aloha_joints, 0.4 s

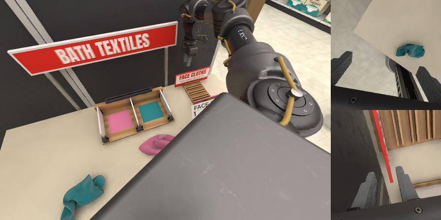R joints 93 55 -114 44 -76 17 15, 523 -657 202, 0 0 -100, -91 42 0, 34. L joints 150 35 -141 93 -81 45 130, 496 394 526, 0 0 -100, 0 -100 0, 110. Torso joints 865. Base. Head -45 55. Camera 102 -51 730, 41 -41 -82, -71 -71 0
[2.610, 0.610, -2.461, 1.617, -1.408, 0.778, 2.263, 1.00, 1.626, 0.958, -1.996, 0.763, -1.321, 0.299, 0.268, 0.31, 0.865, 0.000, 0.000, 0.000, -0.785, 0.960]

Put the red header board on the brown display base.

[2.610, 0.609, -2.460, 1.618, -1.408, 0.779, 2.265, 1.00, 1.522, 0.927, -2.047, 0.589, -1.236, 0.407, 0.168, 0.31, 0.865, 0.000, 0.000, 0.000, -0.784, 0.960]
